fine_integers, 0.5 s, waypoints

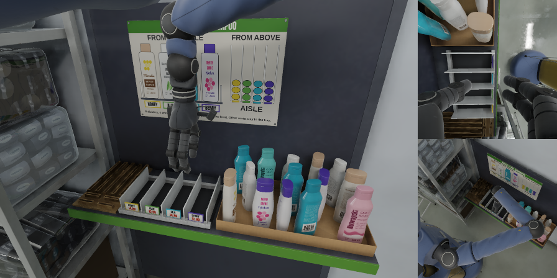R 651 -197 230, -1 1 -100, -100 7 2, 60, tips 0 -42 176, 15 40 178, -15 41 178. Base. Camera 59 -416 605, 87 22 -45, 24 -97 -2
65082,-19679,23005,21387,-22957,-268,5964,0,-4157,17630,1517,4035,17813,-1517,4079,17843,0,0,0

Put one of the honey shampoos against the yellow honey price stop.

66609,-31744,22003,20809,-23495,-14,5962,0,-4167,17627,1517,3994,17802,-1517,4086,17836,-1,-2,-1
